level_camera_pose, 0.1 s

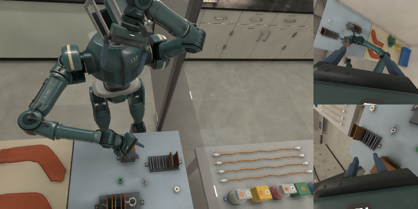R 29 976 372, 65 76 9, -50 51 -70, 44. L -53 499 471, -20 83 -52, -93 -33 -18, 110. Base. Camera 1153, 10 83 55, 99 -12 0
R507744343565576509450551430044 L487625368480583448407467482110 B500500500

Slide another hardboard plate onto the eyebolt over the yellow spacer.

R515743341565576509430564468044
